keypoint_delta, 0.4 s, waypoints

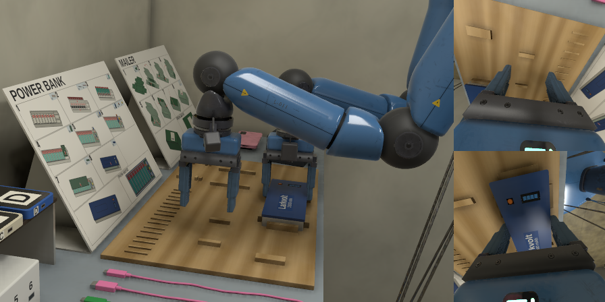R 158 398 1104, 4 100 -4, 98 -4 -17, 82. L -8 352 904, 0 100 0, -99 0 16, 72. Base. Camera 435, 2 28 96, 100 -7 0

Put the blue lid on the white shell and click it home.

R501496500508499498485502502 L502500501498499501498500499 B500500500
